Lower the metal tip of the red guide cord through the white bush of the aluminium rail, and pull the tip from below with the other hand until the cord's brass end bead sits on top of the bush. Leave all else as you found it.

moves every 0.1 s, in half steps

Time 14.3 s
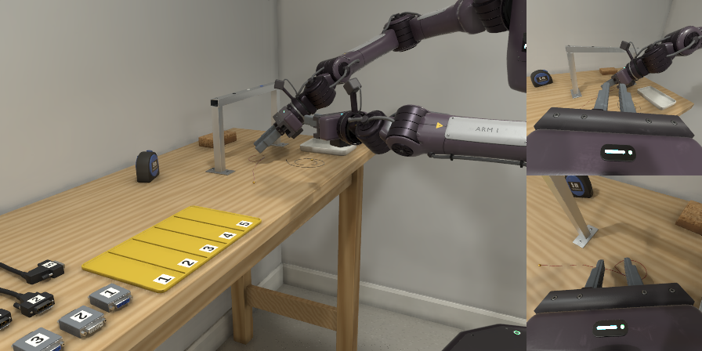C518 R492588578424564492490500600035e601518633 L525560539449504586586500551017e624553436

R498502498
R496504499500500500481
R496506499
R496506499
R498506498
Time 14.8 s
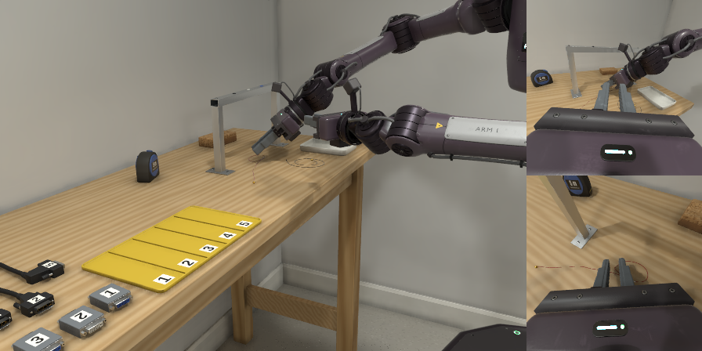C518 R491590578424564492490500600016e600519631 L524560539449504586586500551017e624553436

R498506498
R496508499
R496508499
R495506497
R496506499
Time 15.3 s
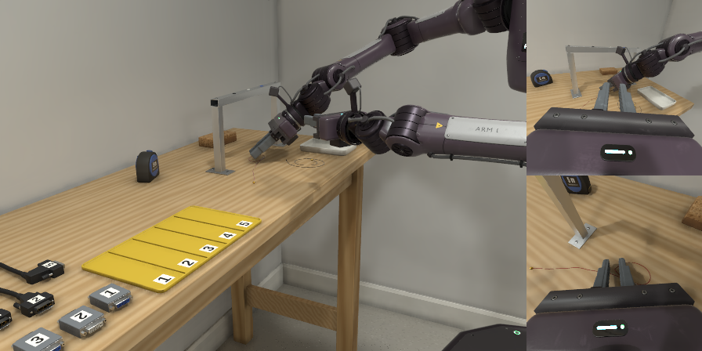C518 R489592578424564492490500600016e598521630 L525560539449504586586500551017e624553436

R498506498
R502508500
R504508499
R502508500
R502508500
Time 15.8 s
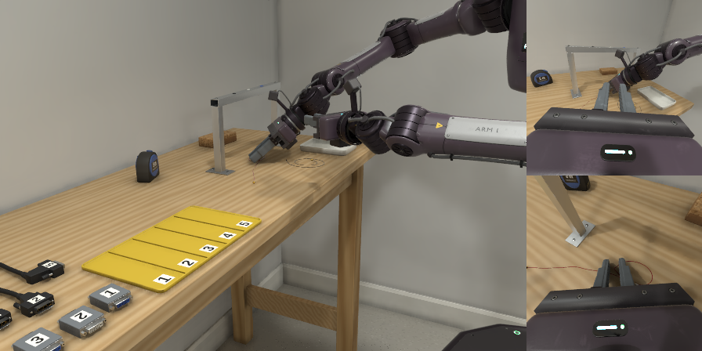C518 R489595578424564492490500600016e598522629 L525560539449504586586500551017e624553436

R502508498
R504512497
R502498500
hold
hold
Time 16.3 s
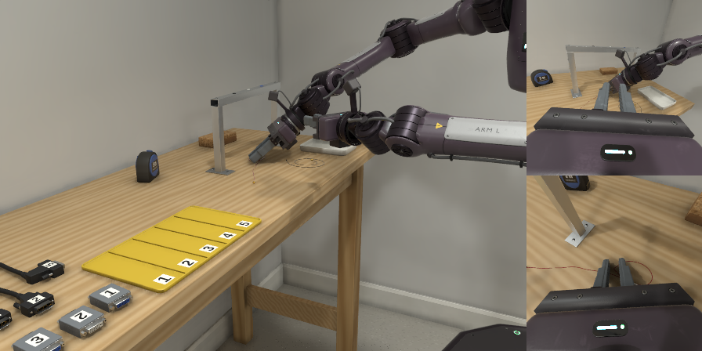C518 R489595578424564492490500600016e598522629 L524560539449504586586500551017e624553436

hold
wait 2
R504498497
R504500497500500500484
hold
hold
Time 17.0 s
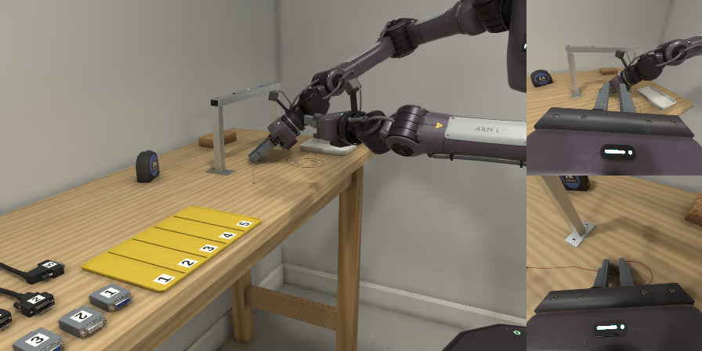C518 R489595578424564493490500600016e598522629 L525560539449504586586500551017e624553436

hold
R502500498500500500500
hold
hold
R502496498
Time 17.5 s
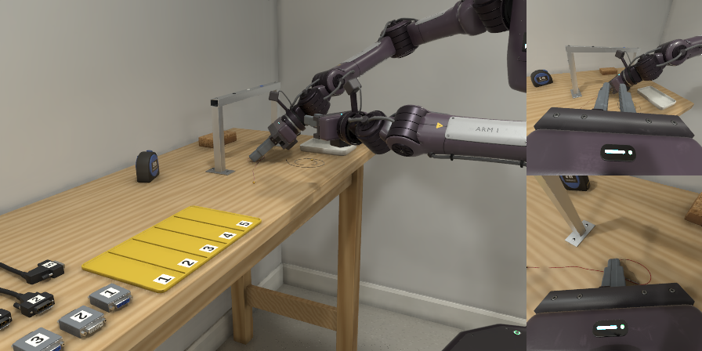C518 R489595578424564493490500600000e598522629 L525560539449504586586500551017e624553436

R502490498
R502480500
R506470499
R510458497
R513448492
